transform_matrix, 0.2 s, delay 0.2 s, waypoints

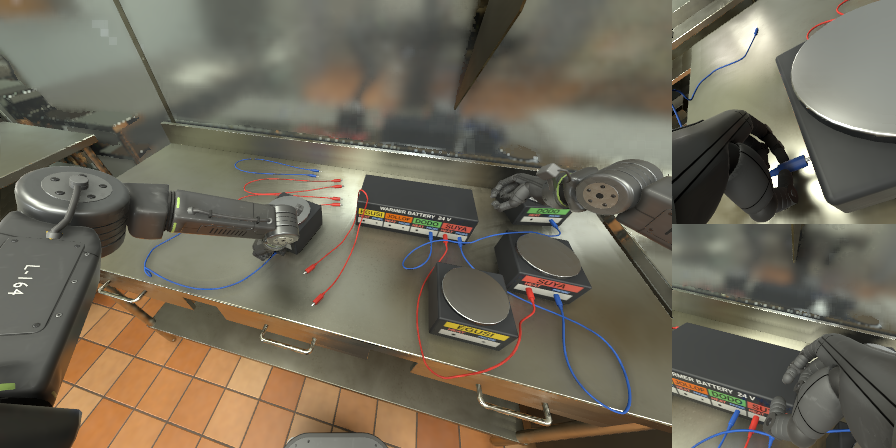R 560 -357 210, 21 51 -84, 94 -34 3, 8, tips 15 24 90, 15 54 92, 6 36 62, -8 34 55, -18 33 50. L 560 167 24, 16 -19 -97, -29 -95 14, 1, tips 12 -29 90, 16 -47 92, 5 -38 53, -9 -36 47, -18 -35 43. Base. Head 0 45. Camera 135 -1 566, 71 0 -71, 0 -100 0
right matrix: 0.270 0.940 0.208 0.560 0.793 -0.340 0.506 -0.357 0.546 0.028 -0.837 0.210; gripper: 0.008; thumb: 0.015 0.024 0.090; index: 0.015 0.054 0.092; middle: 0.006 0.036 0.062; ring: -0.008 0.034 0.055; little: -0.018 0.033 0.050
left matrix: 0.942 -0.293 0.162 0.560 -0.261 -0.946 -0.192 0.167 0.210 0.138 -0.968 0.024; gripper: 0.001; thumb: 0.012 -0.029 0.090; index: 0.016 -0.047 0.092; middle: 0.005 -0.038 0.053; ring: -0.009 -0.036 0.047; little: -0.018 -0.035 0.043
base: 0.000 0.000 0.000
head: -0.001 0.784

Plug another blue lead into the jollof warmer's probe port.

right matrix: 0.270 0.940 0.207 0.561 0.793 -0.340 0.506 -0.357 0.546 0.028 -0.837 0.210; gripper: 0.009; index: 0.014 0.054 0.091; little: -0.018 0.033 0.049
left matrix: 0.942 -0.287 0.172 0.562 -0.253 -0.947 -0.199 0.165 0.220 0.144 -0.965 0.024; gripper: 0.000; thumb: 0.017 -0.049 0.078; index: 0.020 -0.029 0.077; middle: 0.005 -0.037 0.054; ring: -0.009 -0.035 0.048
base: 0.000 0.000 -0.001
head: -0.003 0.785
